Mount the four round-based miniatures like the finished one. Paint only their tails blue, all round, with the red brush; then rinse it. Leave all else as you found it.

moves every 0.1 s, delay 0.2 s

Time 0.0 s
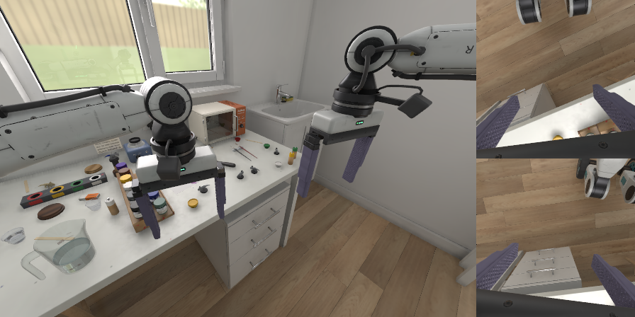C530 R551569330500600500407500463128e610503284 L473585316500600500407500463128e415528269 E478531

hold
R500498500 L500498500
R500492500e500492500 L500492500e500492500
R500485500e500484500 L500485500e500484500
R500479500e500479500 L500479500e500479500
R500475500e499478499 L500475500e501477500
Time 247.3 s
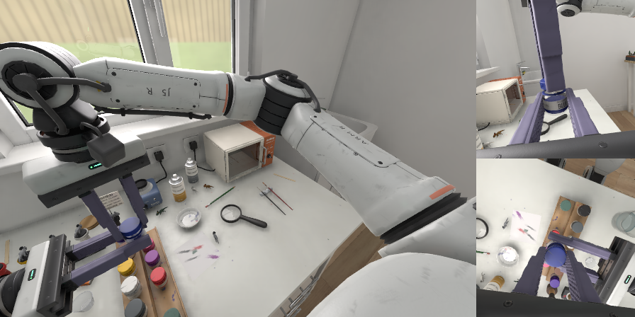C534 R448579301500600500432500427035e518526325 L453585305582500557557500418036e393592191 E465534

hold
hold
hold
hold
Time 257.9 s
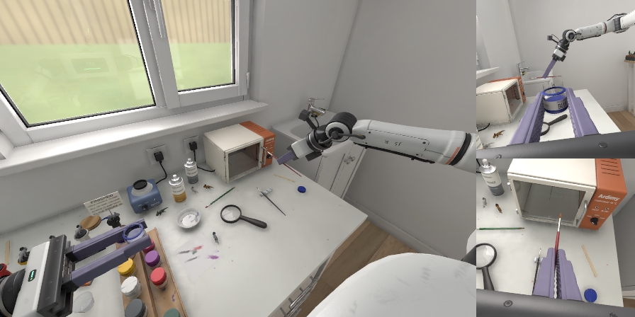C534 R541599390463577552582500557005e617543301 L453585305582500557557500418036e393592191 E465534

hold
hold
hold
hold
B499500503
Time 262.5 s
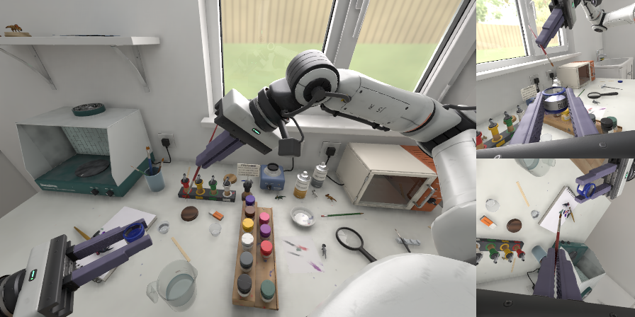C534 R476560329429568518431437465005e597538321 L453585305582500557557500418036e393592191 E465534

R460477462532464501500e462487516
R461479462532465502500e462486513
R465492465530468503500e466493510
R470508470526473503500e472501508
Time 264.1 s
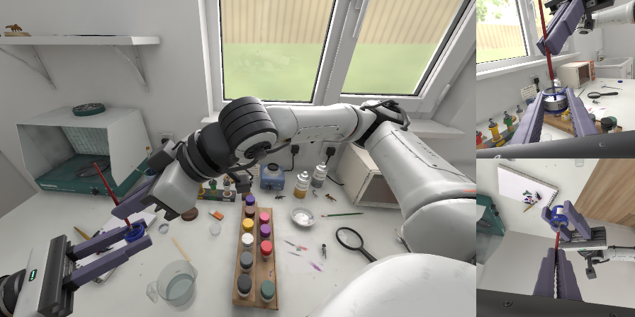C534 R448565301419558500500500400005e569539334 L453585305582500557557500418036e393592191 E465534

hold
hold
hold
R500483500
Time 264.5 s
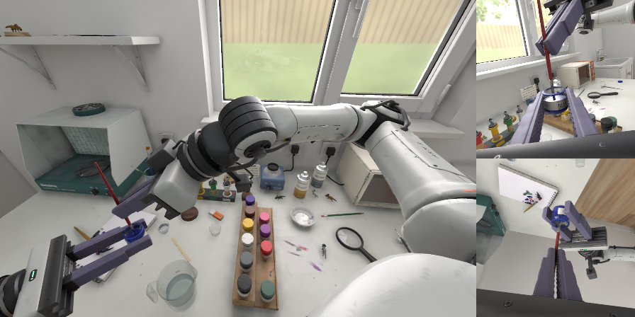C534 R448565302419558500500500400005e569539334 L453585305582500557557500418036e393592191 E465534

R499466502500500499500
R496458510501503497500
R493462522503507495500
R489488537505513491500e476475499
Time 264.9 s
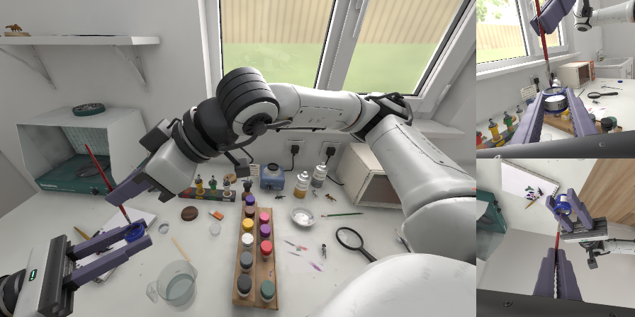C534 R447556303419559501499500400005e568536334 L453585305582500557557500418036e393592191 E465534

R486516549507517489500
R485530555509519489500
R486532556509520489500
R486532555509520488500
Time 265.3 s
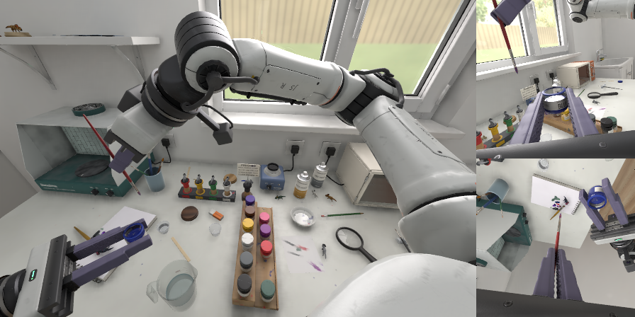C534 R442554320431569521480510403005e558526334 L453585305582500557557500418036e393592191 E465534

R486532554509519489500
R486532554510519490500
R487532554510519490500
R487531553510519490500
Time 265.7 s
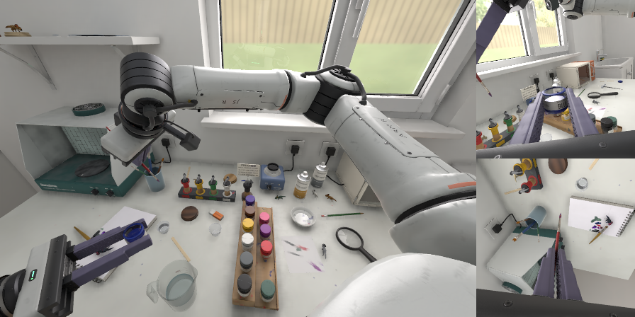C534 R436568344454575547456527414005e541525333 L453585305582500558558500418036e393592191 E465534

R488531552511519490500
R489528548511517491500
R489526543510515492500
R491528536508512494500
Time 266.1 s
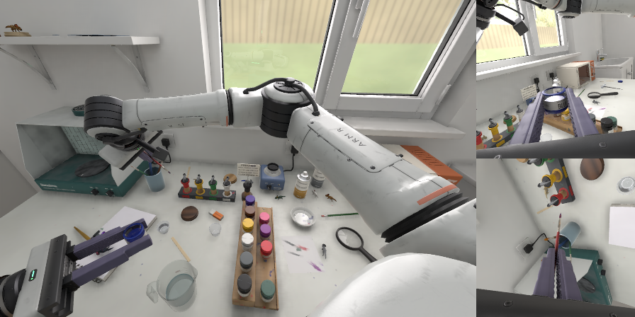C534 R430581367483572568440547435005e520528327 L453585305582500558558500418036e393592191 E465534

R492533529507509496500
R494536522506507497500
R497535512504504498500
R498529504502501499500
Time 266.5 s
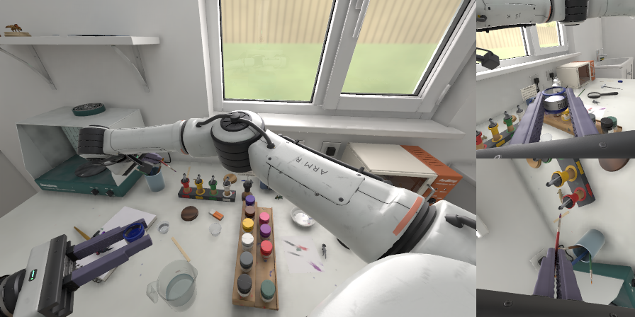C534 R427594382502565576434558452005e500539316 L453585305582500557557500418036e393592191 E465534

R500517502
hold
R500501500
hold
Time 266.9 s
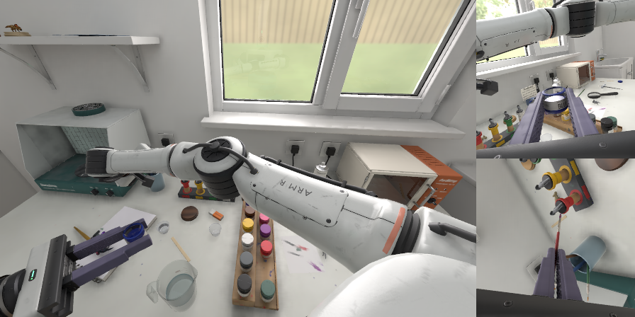C534 R426603384505563578434560455005e494548309 L453585305582500557557500418036e393592191 E465534

R500502500
R503507503
R505510506
R506510507
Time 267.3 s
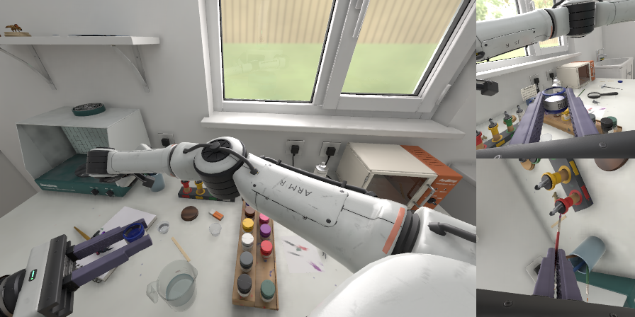C534 R426604384504563578434560455005e494548310 L453585305582500557557500418036e393592191 E465534

R506508506
R506505503
R505501502
hold
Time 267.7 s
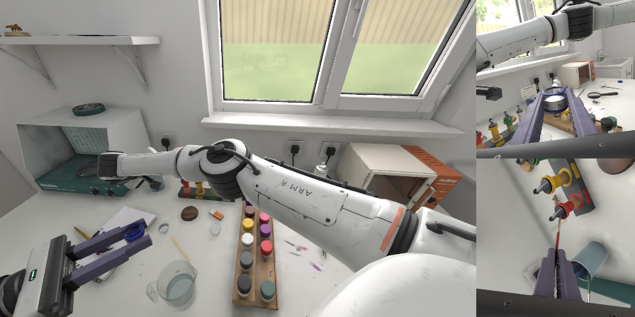C534 R429608387504563578434560455005e496550311 L453585305582500557557500418036e393592191 E465534

R501499500
R501500498
R502500497
R501500496
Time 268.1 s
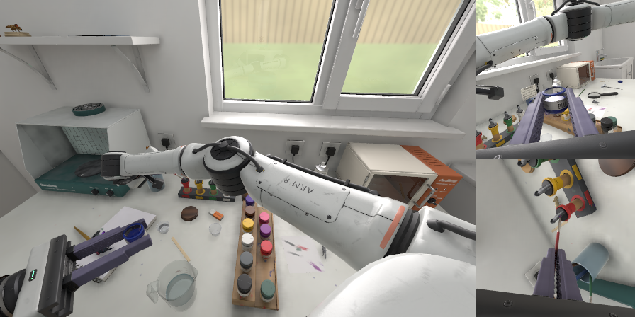C534 R430608387504563578434560455005e497549313 L453585305582500557557500418036e393592191 E465534

R501500496
R501500496
R501500496
R501501496
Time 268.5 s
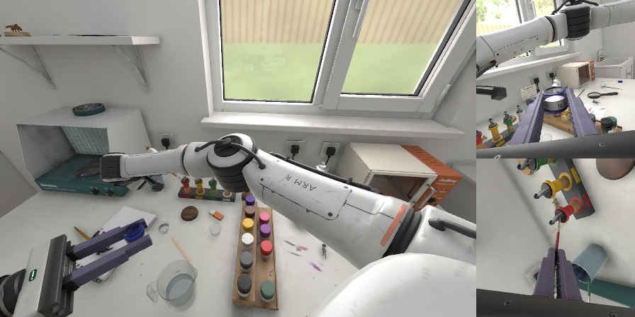C534 R431608386504563578434560455005e498549314 L453585305582500557557500418036e393592191 E465534

R501501496
R502501496
R501500496
R499500496
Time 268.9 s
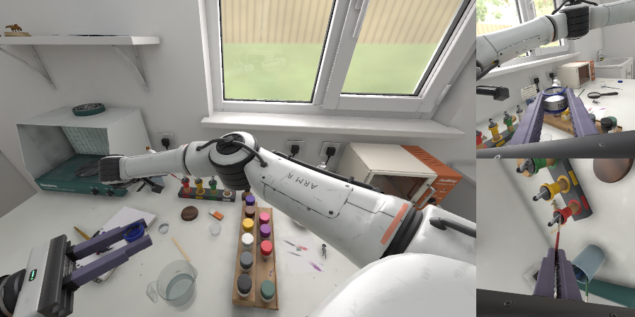C534 R431608384504563578434560455005e499548315 L453585305582500557557500418036e393592191 E465534

R497498497
R495494499
R495492502
R500493507
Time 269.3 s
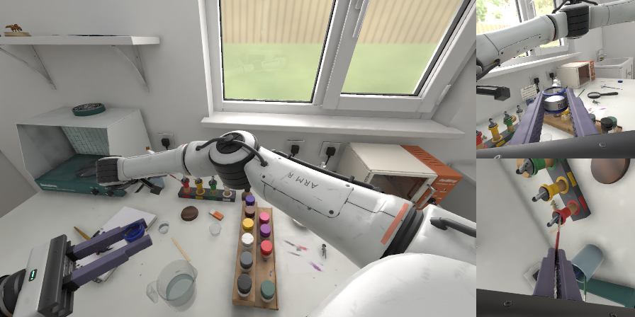C534 R431608382504563578434560455005e499548315 L453585305582500557557500418036e393592191 E465534

R504495511
R504499512
R502503509
R500506504
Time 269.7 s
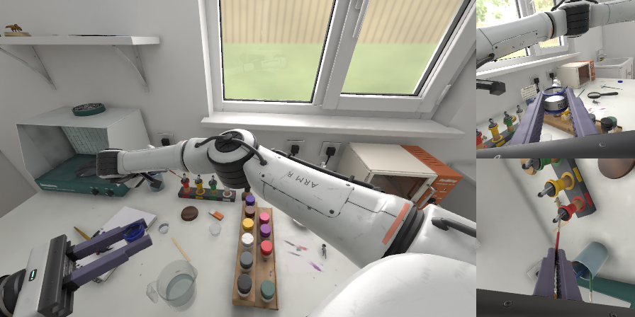C534 R431605386504563578434560455005e499547315 L453585305582500557557500418036e393592191 E465534

R499505501
hold
hold
R500501498
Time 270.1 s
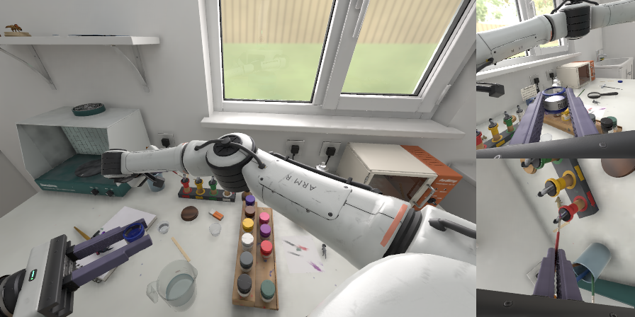C534 R431607388505563578434560455005e498548314 L453585305582500557557500418036e393592191 E465534

R500501497
R500501496
R501501496
R501502496
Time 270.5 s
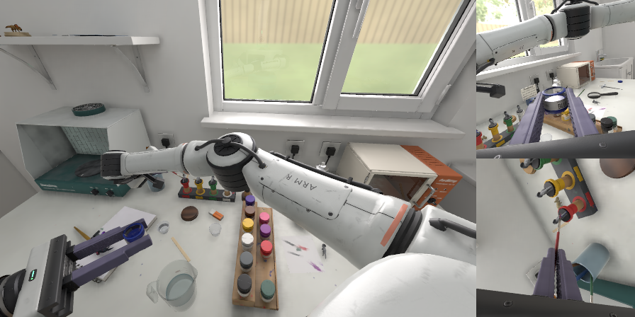C534 R431607387504562578434561455005e498548314 L453585305582500557557500418036e393592191 E465534

R501502496
R500502496
R500502496
R500502495
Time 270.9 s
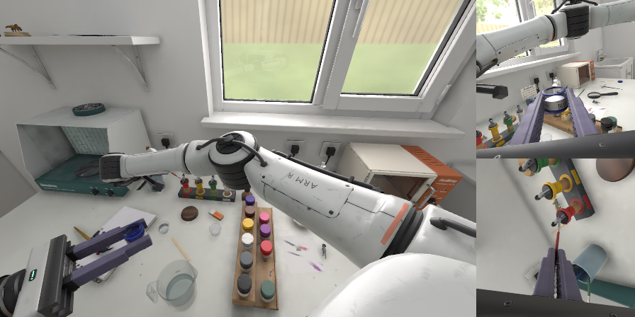C534 R431608385504563578434560455005e499548315 L453585305582500557557500418036e393592191 E465534

R500501495
R499499496
R498495498
R493490500
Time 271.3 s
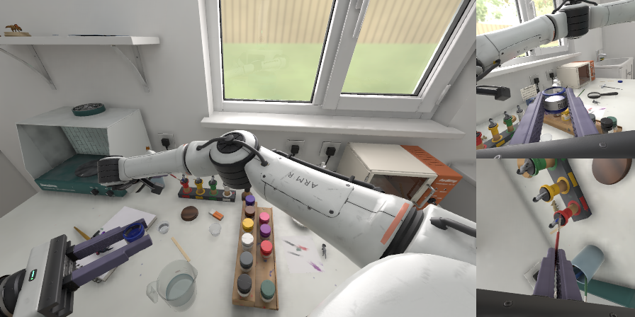C534 R431608383504563578434560455005e500548315 L453585305582500557557500418036e393592191 E465534

R490487502
R494491502
hold
hold
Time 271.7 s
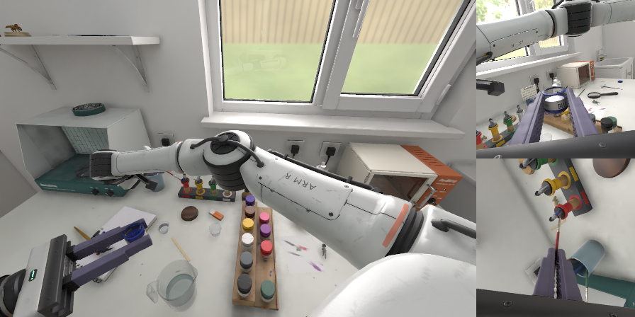C534 R428604383505563578434560455005e497546313 L453585305582500557557500418036e393592191 E465534

hold
R506496503499502509500
R513491506497505518500
R522488509495508526500
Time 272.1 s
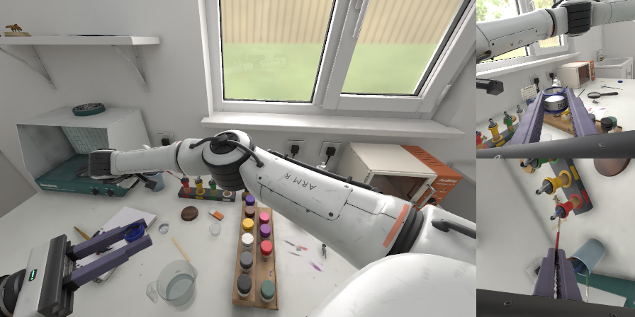C534 R429604383504563578433559455005e497546313 L453585305582500557557500418036e393592191 E465534

R526489509493510532500
R528492509492510534500
R529495510491509533500e568508524 Le500500499
R529500510489509532500
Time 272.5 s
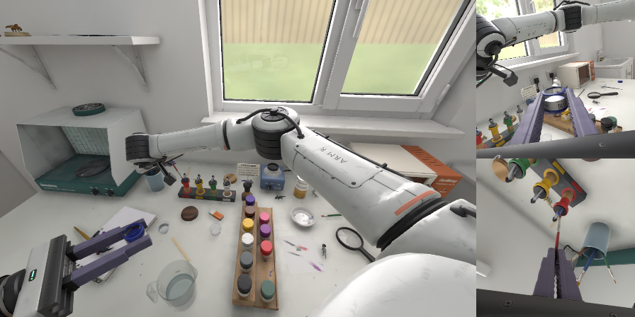C534 R438599387485566573410522462005e518540328 L453585305582500557557500418036e393592191 E465534

R529504510489508532500
R528509510488507532500
R526512510487506531500
R521512508489504527500
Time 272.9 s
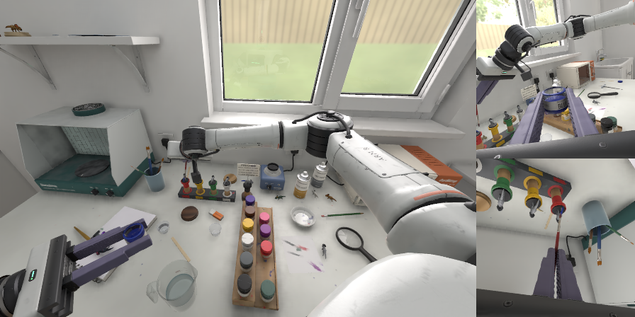C534 R451599391461564566408470475005e547546336 L453585305582500557557500418036e393592191 E465534

R516510505492503520500
R508506503495501511500
hold
R500501500
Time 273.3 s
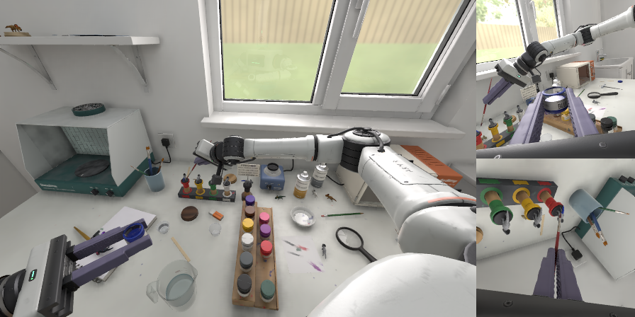C534 R460604394443557559424437488005e568554333 L453585305582500557557500418036e392592191 E465534

hold
hold
hold
R500501500
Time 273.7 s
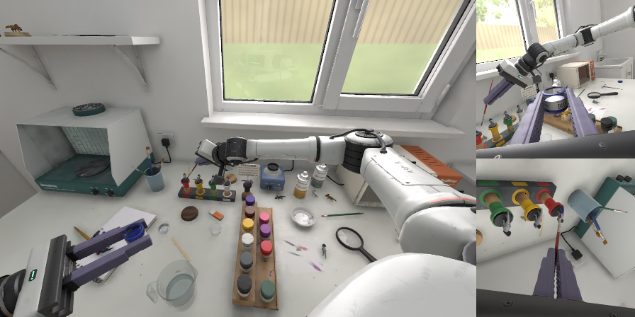C534 R460604394442557559425436488005e570555333 L453585305582500557557500418036e393592191 E465534

hold
hold
hold
R497503503500501500500
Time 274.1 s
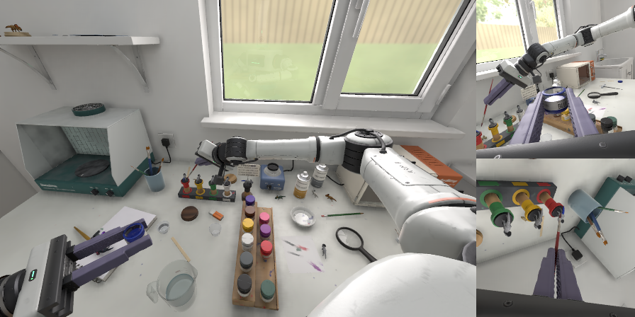C534 R460604394442557559424436488005e570555333 L453585305582500557557500418036e393592191 E465534

R494506506
R493508505
R493508502
R493505500
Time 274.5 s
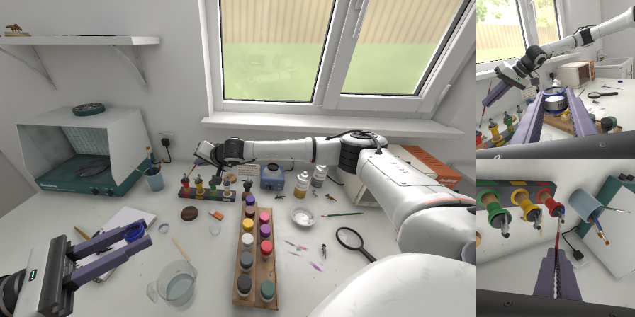C534 R458606396443557559424436488005e568556333 L453585305582500557557500418036e393592191 E465534

R494501500
R497499500
hold
R500499498
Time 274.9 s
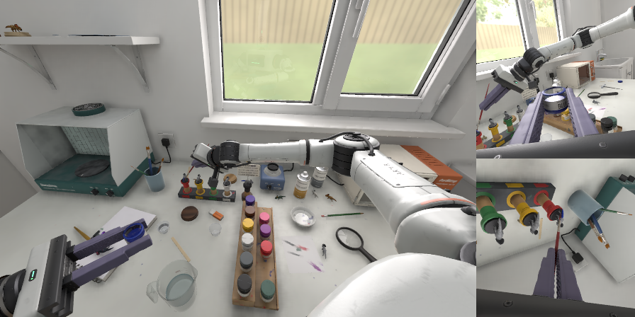C534 R455608396443557559424436488005e565557334 L453585305582500557557500418036e393592191 E465534

R500500496
R500500496
R500500496
R501501496
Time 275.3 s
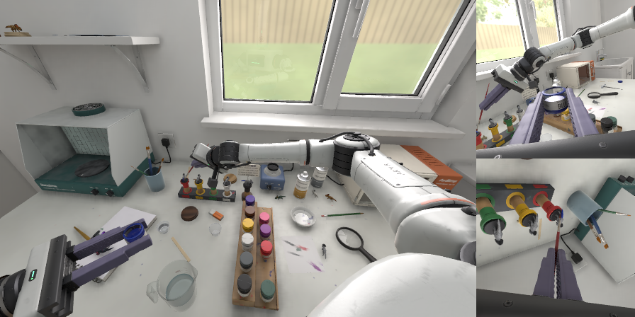C534 R455608395443557559424436488005e565557334 L453585305582500557557500418036e393592191 E465534

R501501496
R500501496
R500501495
R500501495
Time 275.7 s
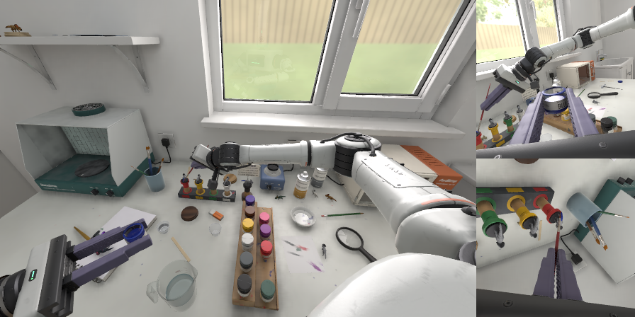C534 R455608393443557559424436488005e565557333 L453585305582500557557500418036e393592191 E465534

R500501496
R501499497
R503497498
R504494502
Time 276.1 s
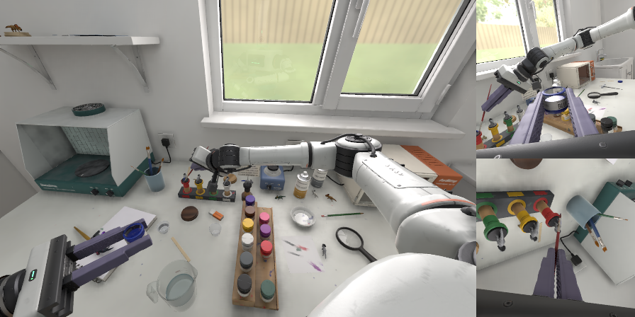C534 R456608391443557559424436488005e566558333 L453585305582500557557500418036e393592191 E465534

R504492505
R499493508
R494495509
R493499508
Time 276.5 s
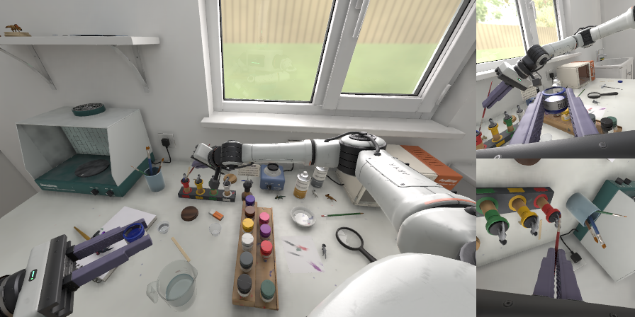C534 R457606392443557559424436488005e568557333 L453585305582500557557500418036e393592191 E465534

R495503507
R498505504
R500505501
hold
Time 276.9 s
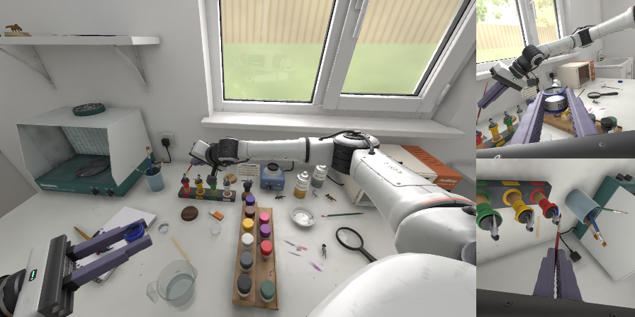C534 R455606396443557559424436488005e564556334 L453585305582500557557500418036e393592191 E465534

R501501500
R501501498
R501501497
R501501496
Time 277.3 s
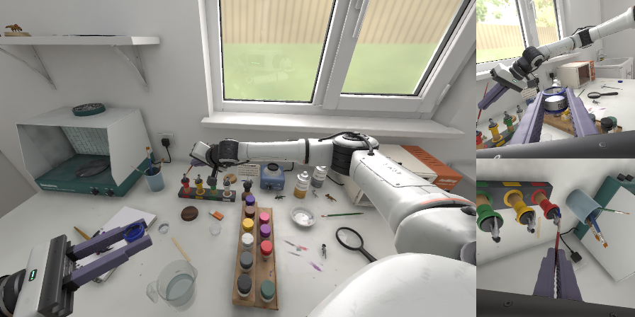C534 R455607396443557559424436488005e564557334 L453585305582500557557500418036e393592191 E465534

R501501496
R501501496
R501501496
R501501496
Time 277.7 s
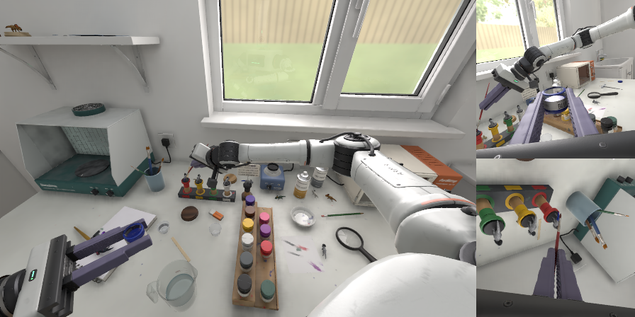C534 R455607394443557559424436488005e565557334 L453585305582500557557500418036e393592191 E465534

R501502496
R501502496
R501501496
R501499497
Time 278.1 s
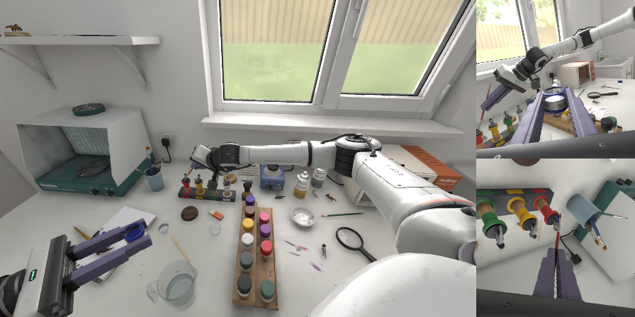C534 R456608392443557559424436488005e566558333 L453585305582500557557500418036e393592191 E465534

R502496498
R505491503
R507487508
R506491507e503490501
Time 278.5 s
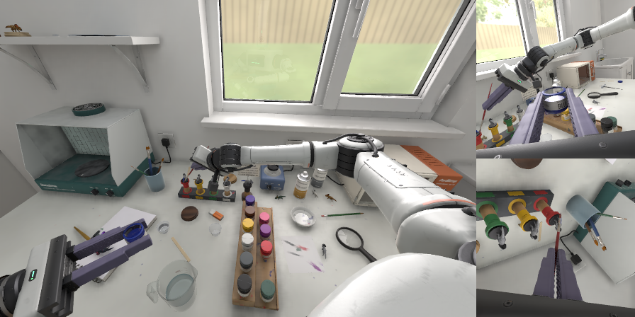C534 R456607391443557559424436488005e567558333 L453585305582500557557500418036e393592191 E465534

R502497502
hold
R500500500
hold
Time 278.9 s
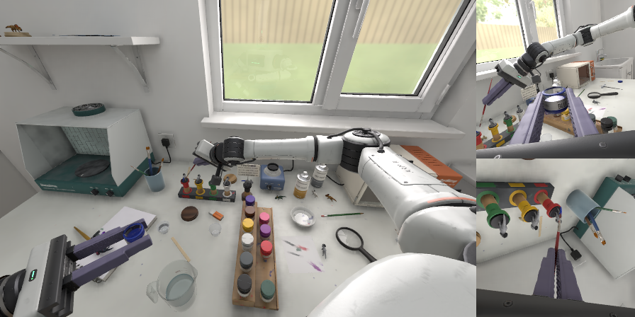C534 R458604393443557559424436488005e569554333 L453585305582500557557500418036e393592191 E465534

hold
hold
hold
hold
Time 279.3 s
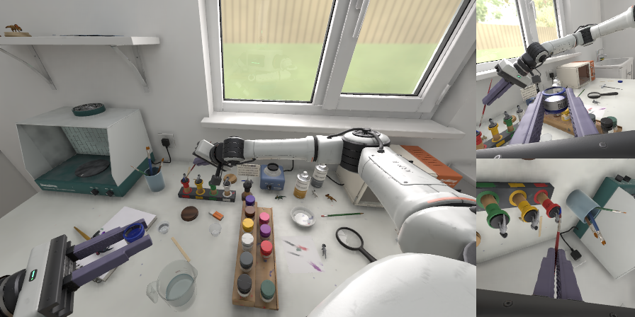C534 R458604393443557559424436488005e569554333 L453585305582500557557500418036e393592191 E465534

hold
hold
hold
hold
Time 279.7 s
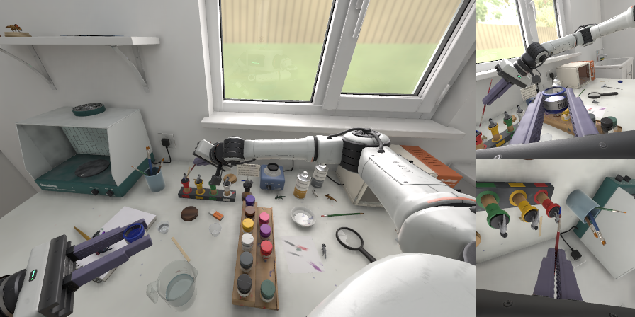C534 R458604393443557559424436488005e569554333 L453585305582500557557500418036e393592191 E465534

R500483500
R500465497500499499500
R498455486502494497500
R497454474504489495500
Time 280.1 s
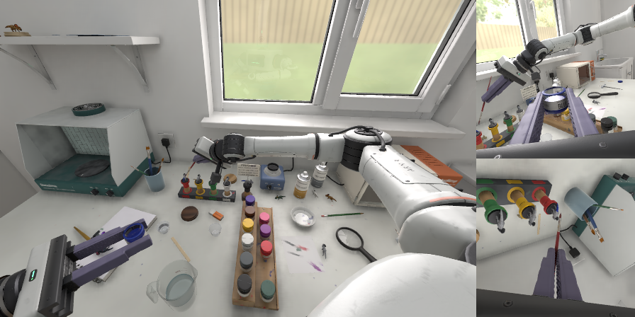C534 R458599393443556559424436488005e569553333 L453585305582500557557500418036e393592191 E465534

R495460460506484492500
R494468450507479490500
R493473445508477490500
R493474444509476491500
